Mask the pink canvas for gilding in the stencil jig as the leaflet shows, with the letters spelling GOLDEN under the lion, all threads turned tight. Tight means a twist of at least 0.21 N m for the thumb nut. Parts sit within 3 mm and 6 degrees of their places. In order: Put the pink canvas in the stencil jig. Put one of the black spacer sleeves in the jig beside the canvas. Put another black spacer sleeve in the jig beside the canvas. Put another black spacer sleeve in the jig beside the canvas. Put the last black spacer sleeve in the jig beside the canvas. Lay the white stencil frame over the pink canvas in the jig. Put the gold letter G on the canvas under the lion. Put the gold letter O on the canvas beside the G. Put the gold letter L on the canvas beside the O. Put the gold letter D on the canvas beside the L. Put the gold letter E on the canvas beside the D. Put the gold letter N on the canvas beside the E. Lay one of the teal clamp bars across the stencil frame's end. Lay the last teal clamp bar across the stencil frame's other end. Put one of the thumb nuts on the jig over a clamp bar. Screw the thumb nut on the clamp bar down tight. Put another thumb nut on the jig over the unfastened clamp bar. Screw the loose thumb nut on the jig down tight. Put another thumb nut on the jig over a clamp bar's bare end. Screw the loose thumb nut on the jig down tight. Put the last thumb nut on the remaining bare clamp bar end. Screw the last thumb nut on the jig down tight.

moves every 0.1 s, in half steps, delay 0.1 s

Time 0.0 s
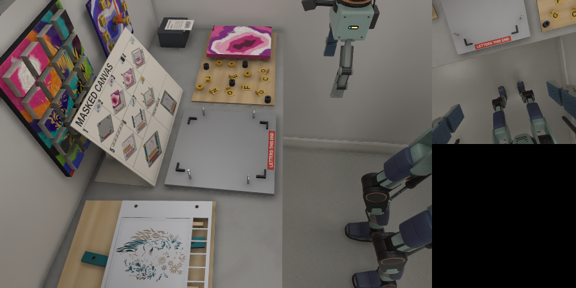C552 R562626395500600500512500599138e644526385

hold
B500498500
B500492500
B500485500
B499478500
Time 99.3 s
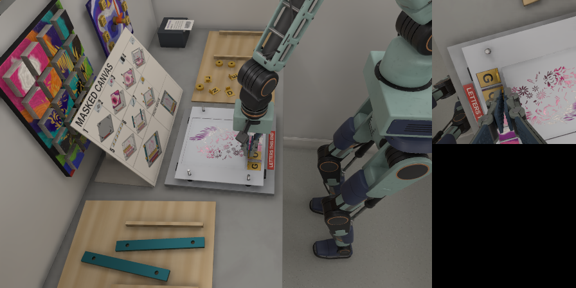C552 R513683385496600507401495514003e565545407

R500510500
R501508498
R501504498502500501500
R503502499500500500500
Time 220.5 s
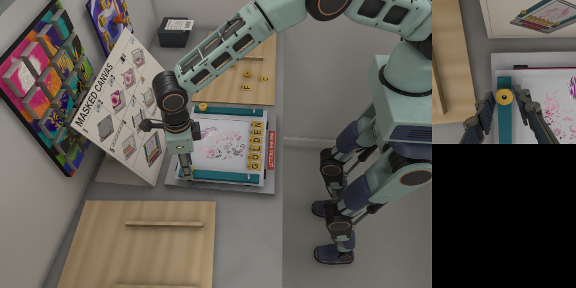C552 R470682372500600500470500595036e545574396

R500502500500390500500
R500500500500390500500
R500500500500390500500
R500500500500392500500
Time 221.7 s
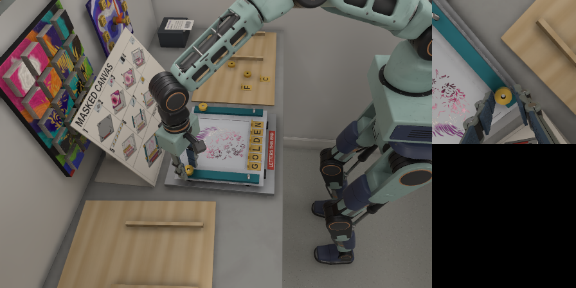C552 R470682372501600500464500407036e541579411

R500500500500392500500
R500502500500398500484
R500502500500436500500
R499502502500476500500
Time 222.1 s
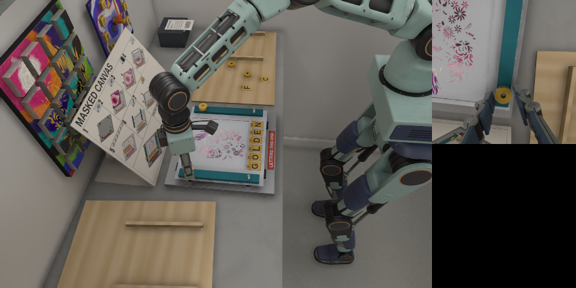C552 R470682372500600500538500408030e540581415

hold
hold
R498500499500502500492
hold
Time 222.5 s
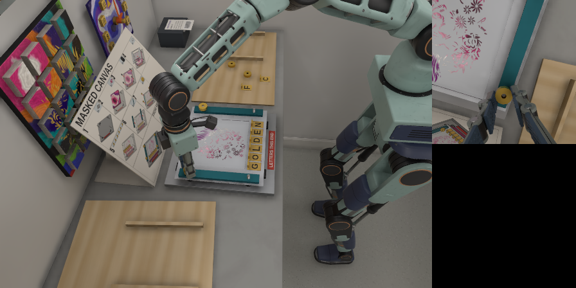C552 R470683372500600500542500409027e539581414

R498500499500524500500
R499500502500568500500
R500500500500600500500
R500500500500610500500
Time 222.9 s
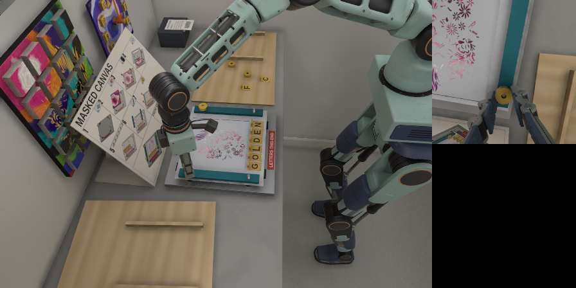C552 R470683372501600500510500401027e540580412

R498500499500610500500
R498500499500610500500
R498500499500608500500
R498500499500610500500
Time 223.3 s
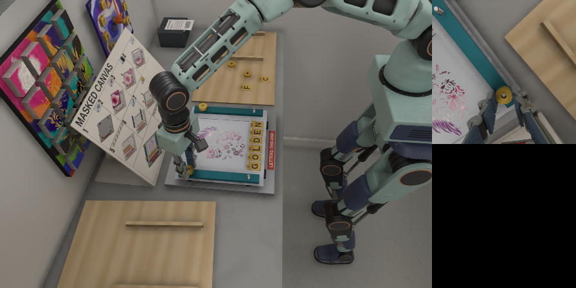C552 R470683372501600500434500425027e541578408

R498500499500610500500
R498500499500610500500
R497500498503608499500
R497500498501610498500
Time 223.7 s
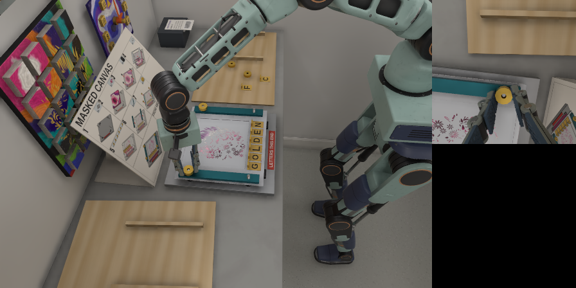C552 R470683372501600499400500497027e543576403

R497500498500610500500
R497500498502610501500
R497500498502610501500
R496500500502610501500
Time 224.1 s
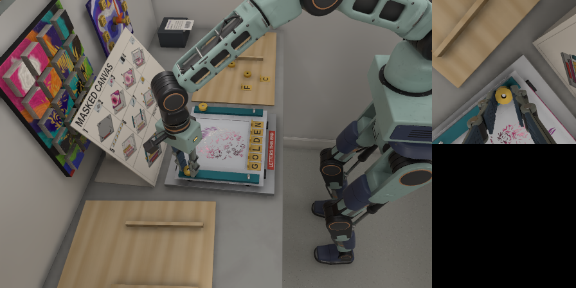C552 R470683372501600500430501571027e544575398

R496500500501610503500
R496500500501608503500
R496500500502610501500
R496500500502610501500
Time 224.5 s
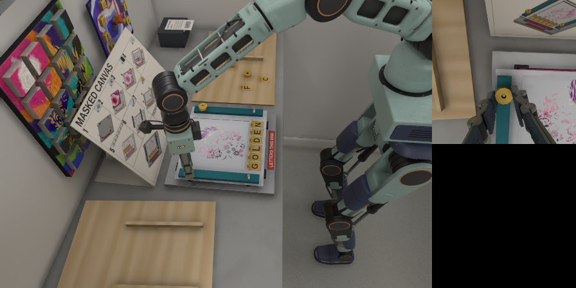C552 R470683372501600499504500600027e546575392

R496500500502610501500
R494498501502608501500
R494498501502608501500
R496498502502608501500
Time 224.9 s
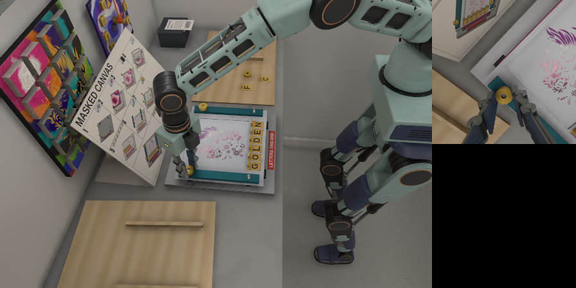C552 R470683372501600499576500565027e547575387

R496498502503610499500
R496498502503610499500
R496498502503610499500
R496498502502610501500
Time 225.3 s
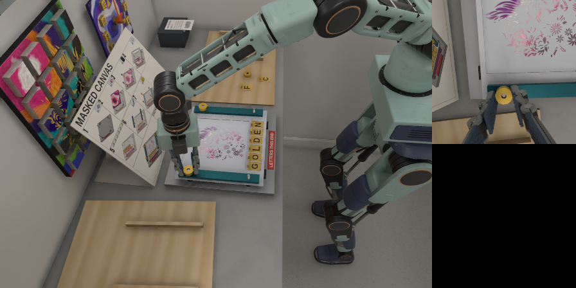C552 R470683372501600499599499489027e549576382

R496498502502586501510
R496498502502542501509
hold
hold
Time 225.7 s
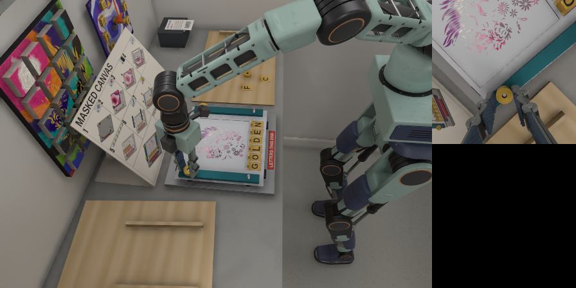C552 R469682372500600499582500442036e550577380

R503502499500474500500
R503502499500432500500
R502500501500402500500
R500500500500392500500
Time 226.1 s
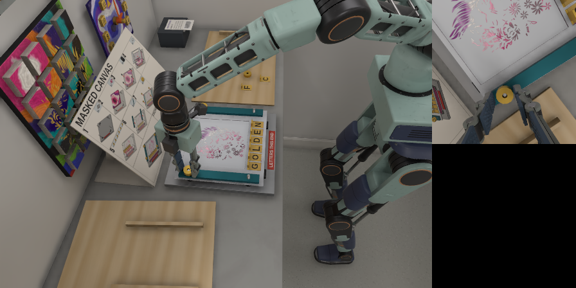C552 R469683372500600500596500473036e549576382

R500500500500390500500
R500500500500388500500
R500500500500390500500
R499500502500392500500
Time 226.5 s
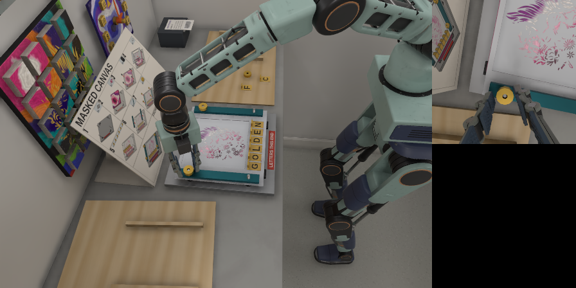C552 R469683372500600500585500552036e547575387

R500500500498392499500
R500500500498390499500
R500500500500390500500
R500500500500390500500
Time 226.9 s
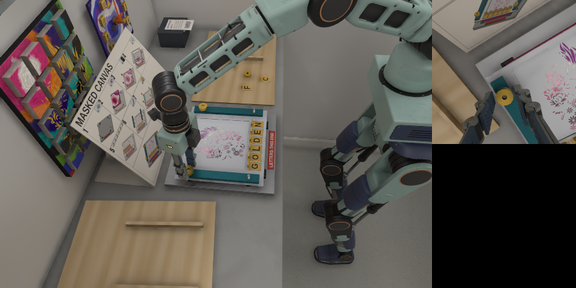C552 R469683372501600500520500598036e546575393

R500500500500392500500
R500500500500392500500
R502500501500392500500
R503500499498390499500
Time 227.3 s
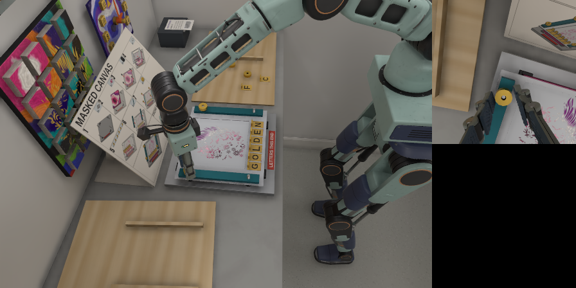C552 R469683372500600500442500582036e544575398

R500500500498390499500
R497500501500392500500
R498500499500390500500
R501500498500390500500
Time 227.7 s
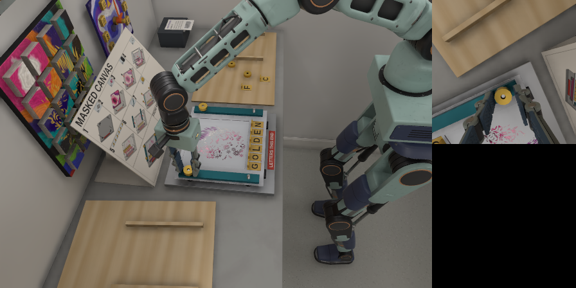C552 R469682372501600500401501512036e543576403

R502502501500392500500
R502502501498392499500
R500500500498392499500
R498498499499390502500
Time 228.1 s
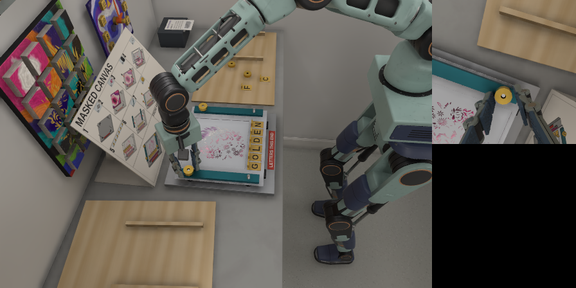C552 R470683372501600500423501436036e541578408

R501500498499390502500
R500502500500390500500
R500502500500390500500
R500500500500390500500
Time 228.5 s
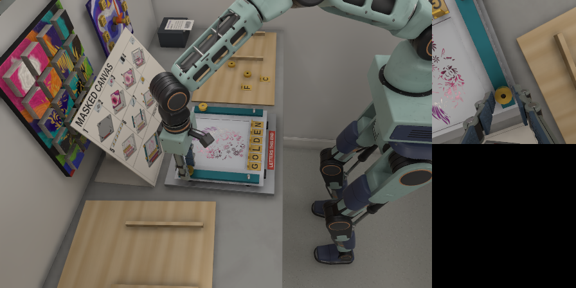C552 R469683372500600500494500400036e540580413

R500500500500414500484
R499502502500458500500
hold
hold
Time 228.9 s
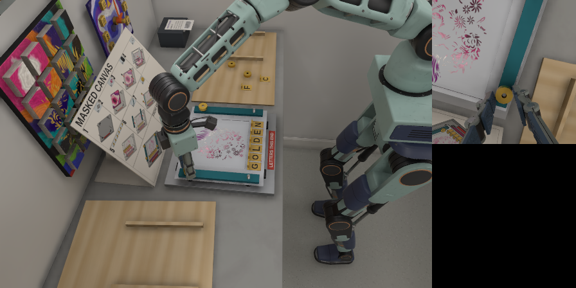C552 R469683372500600500543500410029e539582414

hold
hold
R500500500500546500500
R500500500500592500500
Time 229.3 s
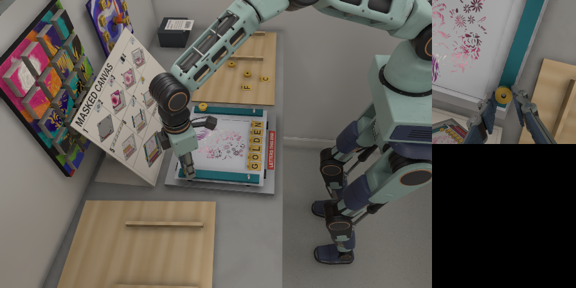C552 R469683372500600500531500405029e540581414

R500500500500610500500
R500500500500610500500
R500500500500610500500
R500500500501610498492
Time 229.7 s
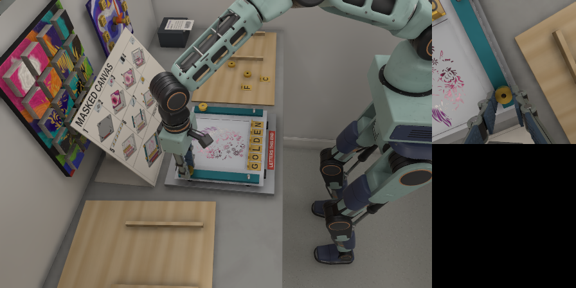C552 R469683372500600499451500413027e541578410

R499500497501610498500
R499500497503608499500
R499500497502610501500
R499500497500610500500
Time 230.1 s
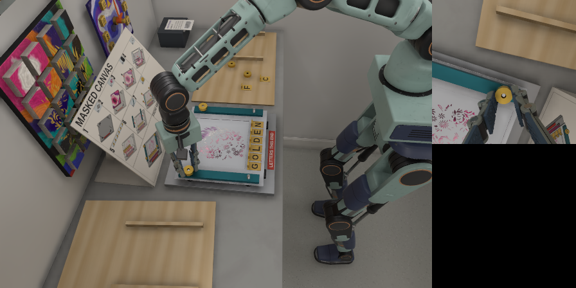C552 R470683372501600500403500477027e542576405

R498500496500608500500
R498500496500610500500
R497500498500608500500
R495498497500610500500
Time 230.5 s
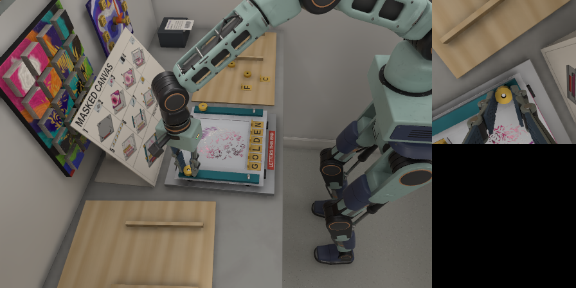C552 R470683372501600500417501555027e544575400

R495498497502610501500
R495498497502610501500
R494498498502610501500
R494498498501608503500
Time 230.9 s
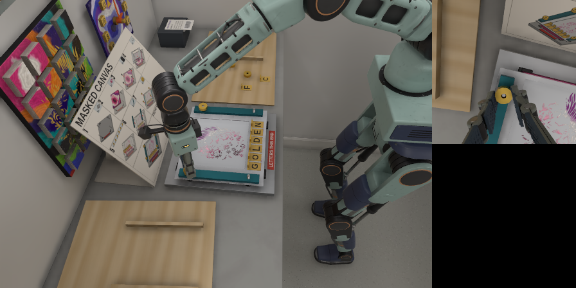C552 R470683372502600500484501599027e545575394

R493498500501610503500
R493498500502610501500
R494498501502608501500
R494498501502610501500
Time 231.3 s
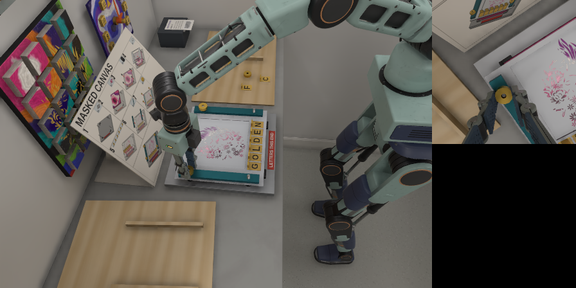C552 R470683372501600499561500579027e547575389

R494498501503610502500
R494498501503610502500
R495498504502610501500
R495498504502610501500
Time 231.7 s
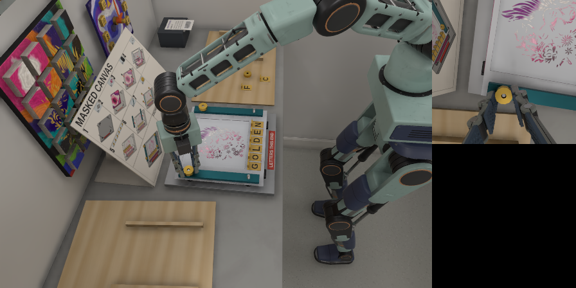C552 R470683371501600499600499509027e548576384

R496498502503610499500
R498498503503604499510
R498498503502564501509
R499498502500522500500
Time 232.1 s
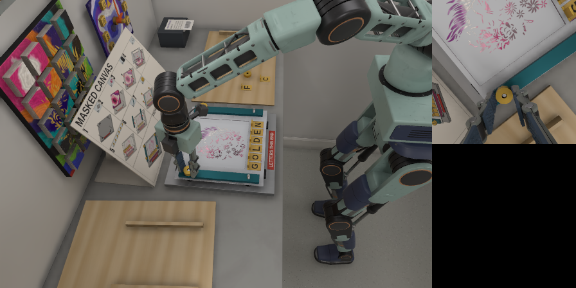C552 R469683372500600500583500444037e550577380

hold
R500502500501492498500
R500502500500454500500
R500500500500412500500
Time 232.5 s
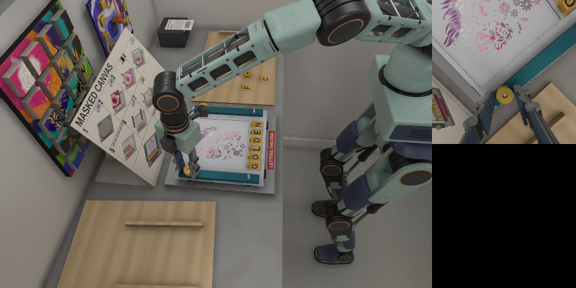C552 R469683372501600499589499455036e549577380

R502500501500394500500
R500500500500392500500
R500500500500390500500
R499500502499390502500
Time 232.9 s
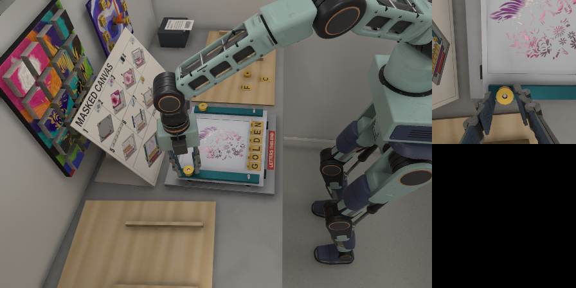C552 R469683372501600500594499533036e548576385

R500500500497390501500
R500500500498390499500
R500500500500390500500
R500500500500390500500
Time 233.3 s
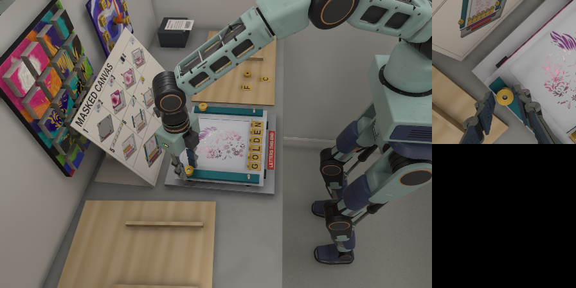C552 R469683372501600500540500592036e546575391

R501498498500390500500
R500500500500392500500
R500500500500392500500
R500500500500392500500
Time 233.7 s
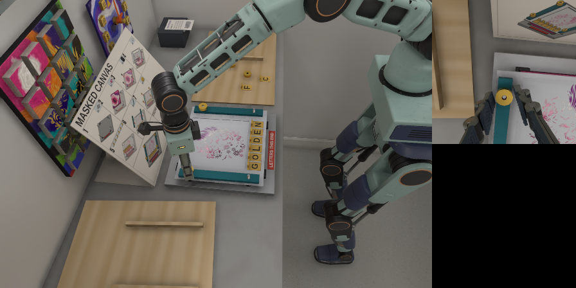C552 R469683372500600500460500592036e545575396

R500500500500390500500
R502502501498390499500
R500502500498390499500
R500500500500390500500
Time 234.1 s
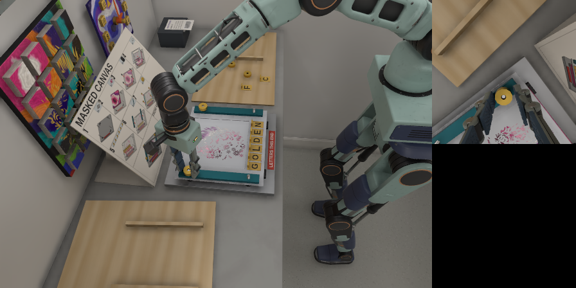C552 R469683372501600500406501533036e543576401

R500500500500390500500
R500500500500390500500
R499500502500392500500
R500500500498390499500
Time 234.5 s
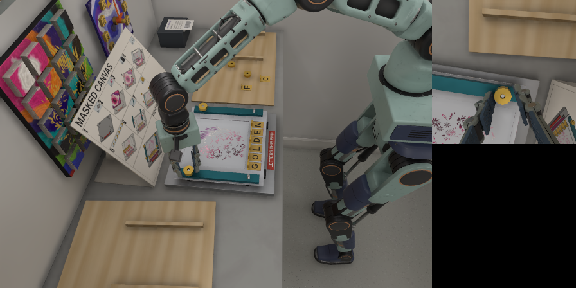C552 R469683372501600500412501453036e542577406

R501500498498392499500
R500500500499390502500
R501502498499390502500
R500500500500390500500
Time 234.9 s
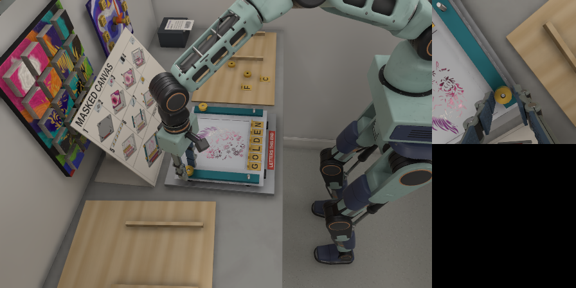C552 R469683372500600500474500403036e540579411

R500500500500390500500
R500500500500398500484
R500502500500434500500
hold
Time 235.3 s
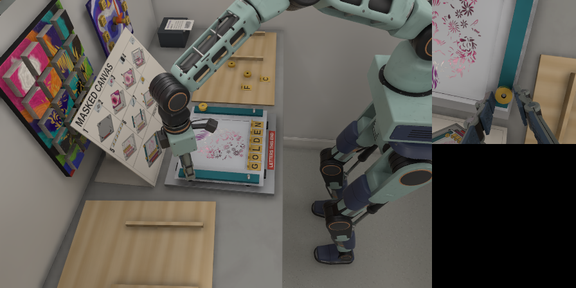C552 R469683372500600500541500409028e539582414

hold
hold
R499500502500500500492
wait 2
R500502500500544500500
R500502500500588500500
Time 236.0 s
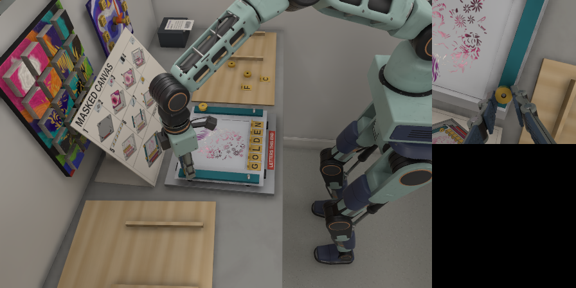C552 R469683372500600500539500408027e540581414

R500502500500604500500
R500500500500604500500
R500500500500604500500
R498500499500606500500
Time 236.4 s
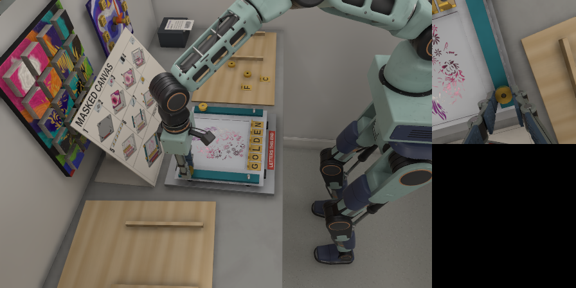C552 R469683372500600500463500407027e541579410

R499500497500606500500
R499500497500606500500
R498500496500606500500
R498500496500606500500
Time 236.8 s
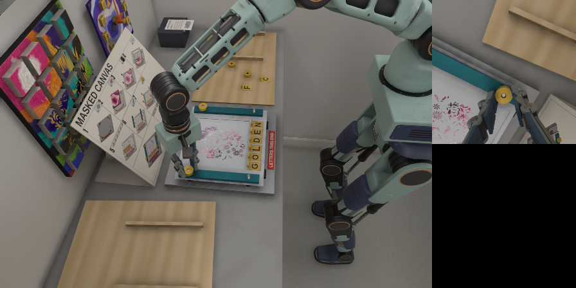C552 R470683372500600499408500461027e542576405

R498500496500604500500
R496500495501604498500
R496500495501604498500
R495500497502604501500
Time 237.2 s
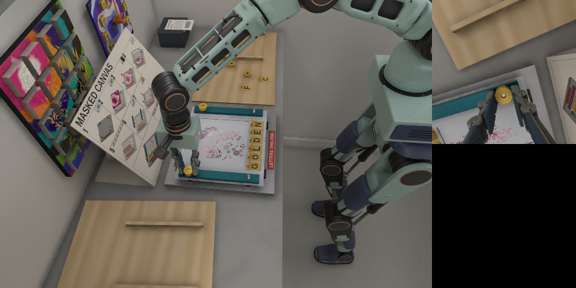C552 R470683372501600500407501537027e543576400

R495500497501606503500
R495500497501606503500
R494500498501606503500
R494500498501606503500
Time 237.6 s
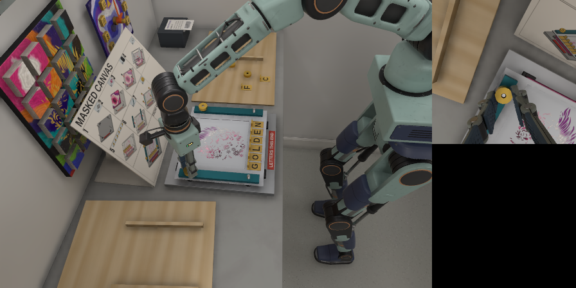C552 R470683372501600500461501592027e545575395

R494500498502606501500
R493500500502602501500
R493500500502574501500
R493500500501546503500
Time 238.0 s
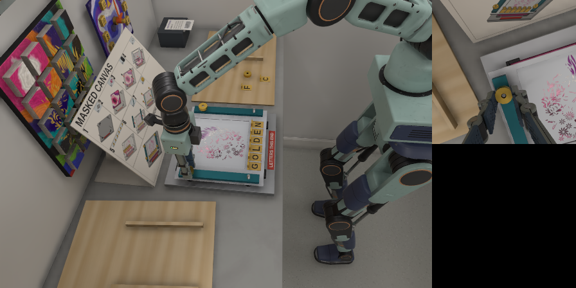C552 R470683372502600499535500594027e546575391

R493500500501532503500
R493500500502530501500
R493500500502530501500
R494498501501532503500
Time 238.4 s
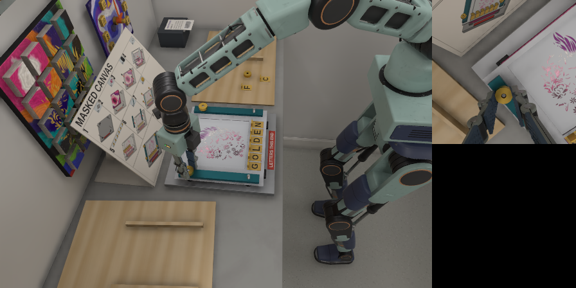C552 R470683372502600499558500582027e547575389

R493498503501530503500
R493498503502530501500
R493498503502530501500
R493498503502530501500
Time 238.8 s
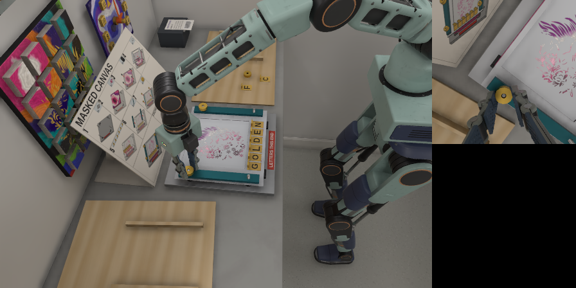C552 R470683372501600499575500566027e547575388

R493498503502530501500
R493498503502530501500
R493498503502530501500
R493498503502530501500
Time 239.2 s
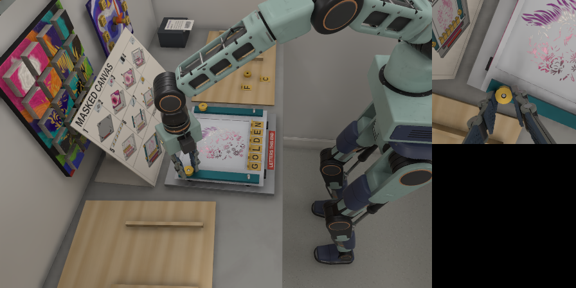C552 R470683371501600499588499547027e547576386

R493498503502530501500
R495498504502530501500
R495498504502530501500
R495498504502530501500
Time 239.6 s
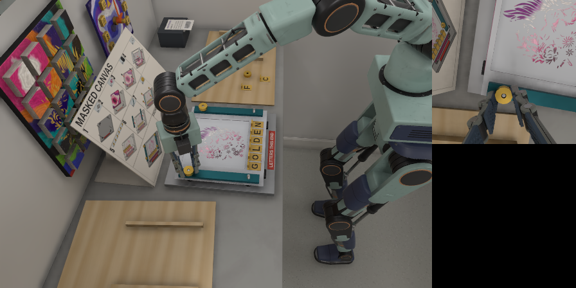C552 R470683371501600499597499526027e548576385

R495498504502522501500
R496498502502514501500
R500500500500496500500
hold
